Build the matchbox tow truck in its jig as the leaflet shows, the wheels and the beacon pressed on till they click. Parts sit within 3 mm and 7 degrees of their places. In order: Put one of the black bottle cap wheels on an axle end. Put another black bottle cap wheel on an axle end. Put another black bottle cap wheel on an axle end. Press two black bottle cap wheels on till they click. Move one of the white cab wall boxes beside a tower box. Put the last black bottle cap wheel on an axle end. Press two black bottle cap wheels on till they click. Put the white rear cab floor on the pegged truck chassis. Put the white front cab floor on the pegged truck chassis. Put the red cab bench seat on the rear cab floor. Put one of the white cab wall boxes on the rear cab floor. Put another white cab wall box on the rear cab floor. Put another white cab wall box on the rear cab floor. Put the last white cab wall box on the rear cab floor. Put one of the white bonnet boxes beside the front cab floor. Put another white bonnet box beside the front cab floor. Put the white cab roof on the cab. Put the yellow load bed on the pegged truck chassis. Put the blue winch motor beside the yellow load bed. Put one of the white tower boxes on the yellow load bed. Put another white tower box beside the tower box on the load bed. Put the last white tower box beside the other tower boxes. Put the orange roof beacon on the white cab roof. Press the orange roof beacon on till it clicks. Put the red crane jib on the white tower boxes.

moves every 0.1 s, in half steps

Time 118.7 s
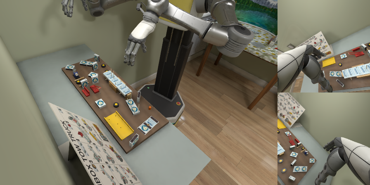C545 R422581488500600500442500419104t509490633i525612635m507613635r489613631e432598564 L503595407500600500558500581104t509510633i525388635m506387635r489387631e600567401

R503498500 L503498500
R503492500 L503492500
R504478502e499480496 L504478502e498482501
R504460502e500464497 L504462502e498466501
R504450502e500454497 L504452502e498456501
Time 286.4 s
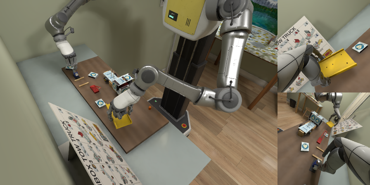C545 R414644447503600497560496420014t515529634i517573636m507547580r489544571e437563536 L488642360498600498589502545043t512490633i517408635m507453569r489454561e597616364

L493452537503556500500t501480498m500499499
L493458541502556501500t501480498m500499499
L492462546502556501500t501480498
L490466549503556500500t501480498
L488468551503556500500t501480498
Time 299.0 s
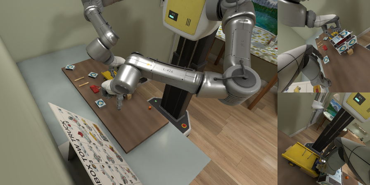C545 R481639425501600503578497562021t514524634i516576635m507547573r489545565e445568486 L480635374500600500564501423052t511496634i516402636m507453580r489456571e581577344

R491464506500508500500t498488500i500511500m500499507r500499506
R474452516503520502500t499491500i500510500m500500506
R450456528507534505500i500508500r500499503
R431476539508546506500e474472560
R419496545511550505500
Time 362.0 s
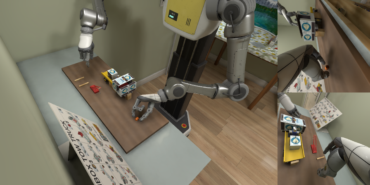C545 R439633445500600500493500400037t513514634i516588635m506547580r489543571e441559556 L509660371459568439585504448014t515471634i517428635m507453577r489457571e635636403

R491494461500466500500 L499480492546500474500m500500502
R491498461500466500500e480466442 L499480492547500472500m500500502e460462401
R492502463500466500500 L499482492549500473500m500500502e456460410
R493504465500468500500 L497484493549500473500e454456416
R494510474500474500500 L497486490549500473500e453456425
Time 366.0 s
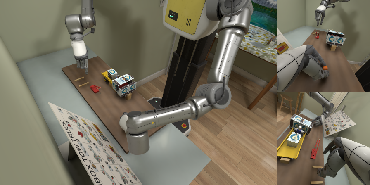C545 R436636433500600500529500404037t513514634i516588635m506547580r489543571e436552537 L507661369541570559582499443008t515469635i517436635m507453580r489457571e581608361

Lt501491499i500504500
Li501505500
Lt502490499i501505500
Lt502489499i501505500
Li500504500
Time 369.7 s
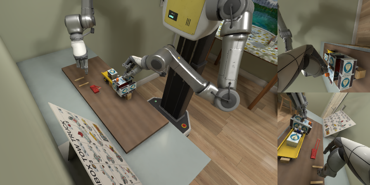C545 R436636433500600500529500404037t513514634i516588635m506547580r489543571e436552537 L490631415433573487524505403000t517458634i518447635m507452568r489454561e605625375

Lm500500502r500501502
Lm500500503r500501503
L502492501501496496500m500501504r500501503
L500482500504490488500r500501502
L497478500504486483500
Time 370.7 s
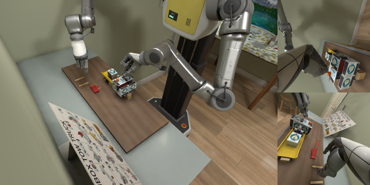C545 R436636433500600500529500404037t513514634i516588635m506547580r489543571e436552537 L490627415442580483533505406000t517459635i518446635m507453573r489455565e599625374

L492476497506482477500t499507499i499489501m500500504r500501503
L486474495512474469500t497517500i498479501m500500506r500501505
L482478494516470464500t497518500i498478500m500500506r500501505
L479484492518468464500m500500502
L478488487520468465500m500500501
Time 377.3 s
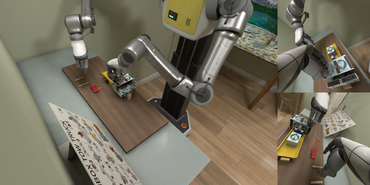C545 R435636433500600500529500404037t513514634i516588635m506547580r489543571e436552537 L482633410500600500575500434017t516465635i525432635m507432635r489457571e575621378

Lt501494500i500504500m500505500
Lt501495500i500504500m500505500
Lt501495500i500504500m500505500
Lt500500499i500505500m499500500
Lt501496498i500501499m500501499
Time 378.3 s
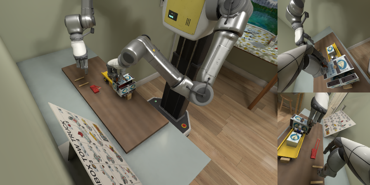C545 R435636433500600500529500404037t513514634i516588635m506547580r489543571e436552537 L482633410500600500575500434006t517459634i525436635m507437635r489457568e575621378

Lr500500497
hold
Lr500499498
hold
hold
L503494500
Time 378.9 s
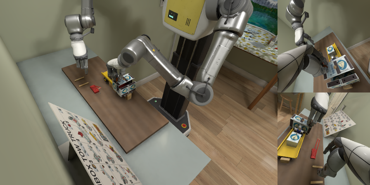C545 R435636433500600500529500404037t513514634i516588635m506547580r489543571e436552537 L481633410500600500575500434006t517459635i526436635m507437635r489456564e575621378

L503490500
L504486501
L507482500
L509480501
L514482505
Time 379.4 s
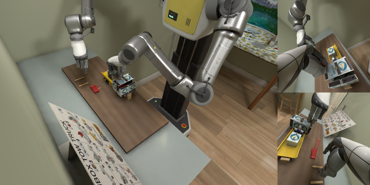C545 R435636433500600500529500404037t513514634i516588635m506547580r489543571e436552537 L482629411500600500576500434006t517459635i526436635m507437635r489456564e574620377

L520488510
L526494511
L528498513
L526500511e513514509
L521504508e513512509
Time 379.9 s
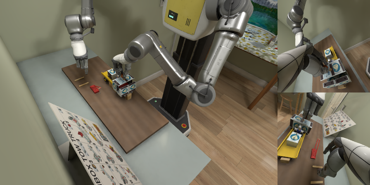C545 R436636433500600500529500404037t513514634i516588635m506547580r489543571e436552537 L488628414500600500576500434006t517459635i526436635m507437635r489456564e578622378

L515504506
hold
hold
L503500500
hold
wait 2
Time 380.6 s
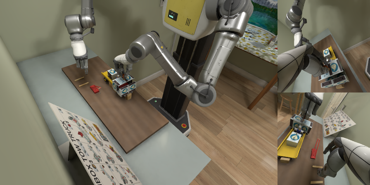C545 R435636433500600500529500404037t513514634i516588635m506547580r489543571e436552537 L489629414500600500575500434006t517459635i526436635m507437635r489456564e579623379

L506500499500498503500
L507500497501498506500
L507502497
L504502498
L503504500
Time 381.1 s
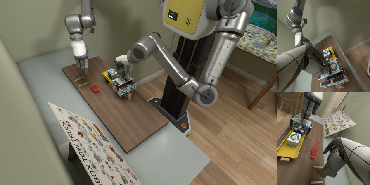C545 R436636433500600500529500404037t513514634i516588635m506547580r489543571e436552537 L490630414498600500576502435006t517459635i526436635m507437635r489456564e581624379

L503504500
L503506500
L503506500
L503508500
L503508500
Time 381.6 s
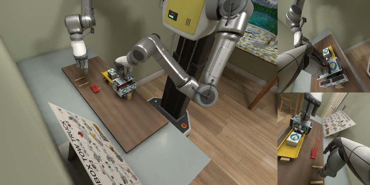C545 R435636433500600500529500404037t513514634i516588635m506547580r489543571e436552537 L490632414498600500576502435006t517459635i526436635m507437635r489456564e582625380

hold
hold
hold
Rt500501500i500497500 Lt501497499i500502500m500502500
R504496501t501504500i500493500 L503498500t500499500i500501500m500501500
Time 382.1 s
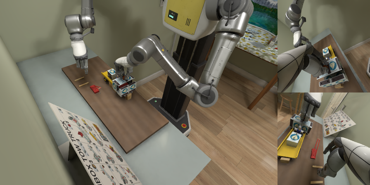C545 R435636433500600500529500404036t513514634i516587635m506547580r489543571e436552537 L490632414498600500576502435006t517459635i526436635m507437635r489456564e582625380

Rt501508500i500490500 Lt500501500i500499500m500499500
Rt502509500i500489500 Lt500501500
R503498500t502509500i500489500 Lt500501500i500498500m500499500
Rt501508500i500489500 Lt500501500i500498500m500498500
Rt502509500 Lt499505500i500495500m500495500
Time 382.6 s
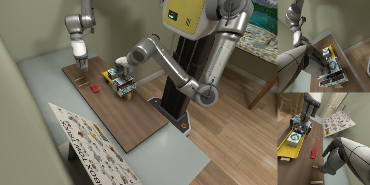C545 R436636433500600500529500404017t515526634i517571636m506547580r489543571e436552537 L490632414498600500576502435010t517461635i526434636m507435636r489456564e582625380

Rt502510500i500495500 L503496500t499509500i500492500m500492500r500501504
Rt500501500 L502484497t498511499i500490500m500490500r500501505
R506494499t500504499i501492498m500500499r500500499 L500472490t498512499i500489500m500489500r500501505
R513480495t500501500i500498500m501500500r500500501 L495462472t498511499i500489500m500489500r500500503
R527464490498502499500t501503500 L490456451t498511500i499489500m500489500r500500502
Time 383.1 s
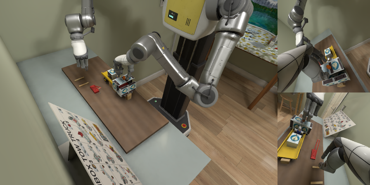C545 R436634433500600500529500404004t516534634i517562635m507547580r489543571e435551537 L489627411498600500576502435040t514476634i526420636m507420636r489457570e580622377

R554458482497502500500t500499500i500502500m500500501r500500501 L486460431t498511500i499489500m500489500
R578460477497502500500t500505499i501494498m499500499r500500499 L482466416501500498500i500494500m500494500r500500501
R593468470496504499500t500500501i500501500m499500500r500500499 L480476407i500498500e484462464
R598476466494504498500t500501500i500501500 L479484406i500501500m500501500e485466470
R602484467495502497500t500505499i500496499m500500499r500500499 L480494412498498499500e487468474
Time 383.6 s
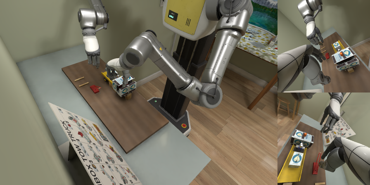C545 R456625426500600497526497403003t516536634i518563635m506547580r489543571e435553536 L483620389499600501576502435060t512487634i526410636m507411636r489457571e577612367

R602490467495502497500t500501500i499502501m501500500r500500501 L483502421
R601496469496504499500r500500501 L487512439
R599498468496504499500m500500501 L490518459
R589504472494502498500 L498512479
R573508476496502499500t500499500 L502504494
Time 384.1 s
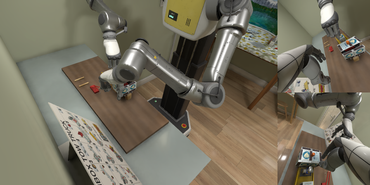C545 R481624417502600493523493403002t516537634i517564636m507547580r489543571e437568525 L480623374500600501576501435060t512487634i525411636m507411636r489457571e576608364

R553512484 L502498501500500500500
R534516490497500500500
R517510497
hold
hold
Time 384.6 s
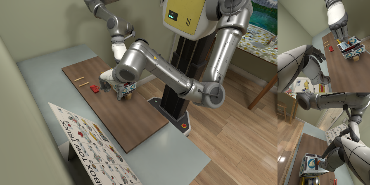C545 R489627414502600491523491403003t516536634i517564636m507547580r489543571e439576520 L480623374500600501576501435060t512487634i525411636m507411636r489457571e576608363

R502500501
hold
L500500503
hold
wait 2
Rt500503500i500496500
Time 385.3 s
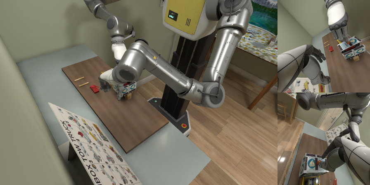C545 R489627414502600491523491403003t516536634i517564636m507547580r489543571e439576520 L479623374500600501576501435060t512487634i525411636m507411636r489457571e576608364

R502500504500500497500t501504500i501495500
Rt501504500i501494500
R500500503500500500500t501504500i501494500
Rt501504500i501495499
R502500501i500496499
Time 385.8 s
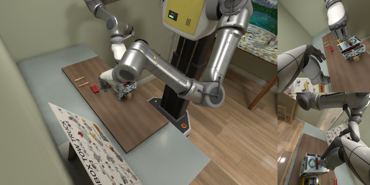C545 R489628414503600491523491403000t517542634i518557636m507547580r489543571e439576521 L479623374500600501576501435060t512487634i525411636m507411636r489457571e576608364

R502502501t501504500
R502504501t500503499i500495499
R502506501t501514495i503484494m500500497r500500498
R502508501t501507497i502490497r500500497
R502508501t500504499i501495499m500500496r500500497
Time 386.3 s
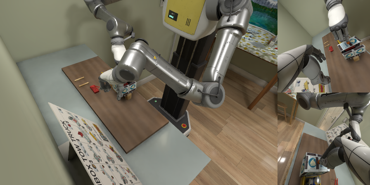C545 R489629414503600491523491403000t517544634i519555636m507547578r489543570e439577521 L479623374500600501576501435060t512487634i525411636m507411636r489457571e576608364

R503508502t501509497i501490496m500500497r500500497
R503510502t503523491i504478490m500500497r500500497
R502514501t502518494i502485494m500500497r500500497
R500514503t502518494r500501498 L502498501
R500514503t503523491i504480491
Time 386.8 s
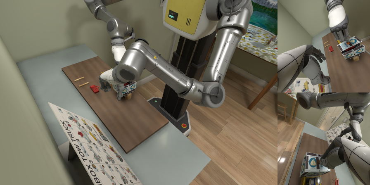C545 R489630414502600491523490403000t517543635i518554635m507547573r489544565e440578521 L480623374500600501576501435060t512487634i525411636m507411636r489457571e576608364

R500514503t502522492i503482492m500500499r500501499
Rt502521492
R500508503t503526489i504476489
R502500501t504535482i505465480m500500498r500501498
R502492501t503529487i504471485m500501497
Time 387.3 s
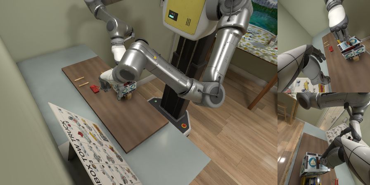C545 R489630414503600491523491403000t517544634i519554635m507547572r489545564e440577521 L480623374500600501576501435060t512487634i525411636m507411636r489457571e576608364

R503486502t501509497i501493497m500500499r500500499
R503488502t501514496i501489496m500500502r500499502
R503492502t505536482i507466481r500499501
Rt505536482i507465480m500500499r500501499
R502498501t502519492i504481492
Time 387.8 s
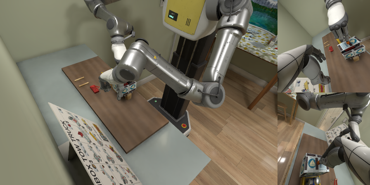C545 R489628414503600491523491403000t518545635i518555635m507548572r489545563e439576521 L480623374500600501576501435060t512487634i525411636m507411636r489457571e576608364

Rt502517493i503483493m500500499r500501500
Rt502522491i504479491m500500501r500499501
R499496502500502500500t502523490i504478490
R488490503500510500500t502509495i501492496m500500503r500499503
R472488505502522501500t498489499i498514501m500500506r500499506
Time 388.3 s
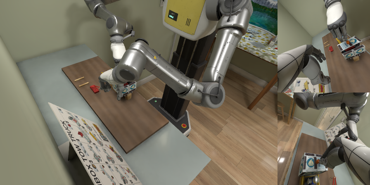C545 R487627415502600491517491402000t518544634i519556635m507548573r489545565e439576521 L480623374500600501576501435060t512487634i525411636m507411636r489457571e576608364

R452494505502538501500t497479499i498522501m500499508r500499506e502508514
R435504505502550501500t496478500i498522500m500500506r500499505
R428514508503554500500t498486501
R428518508503556500500m500500501
R428524508503556502500t500499500
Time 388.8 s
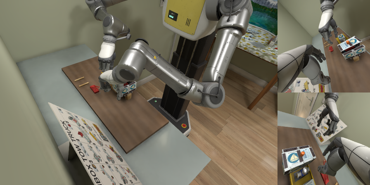C545 R469629416500600494471494404024t514522634i517579635m507547580r489543571e441581526 L480623374500600501576501435060t512487634i525411636m507411636r489457571e576608364

R431528507503556502500t500501500
R432534506504556501500
R435538505502558501500e516534482
R442544505502556501500
R454546506502550501500
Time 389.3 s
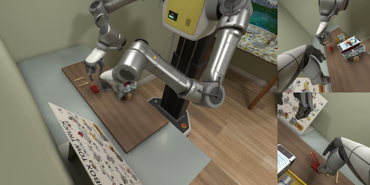C545 R451639418498600497428497431023t514523634i517579635m507547580r489543571e445591524 L479623374500600501576501435060t512487634i525411636m507411636r489457571e576608364

R470546504502536501500
R487536501502522501500
R497518500502510501500
hold
R502498501
hold
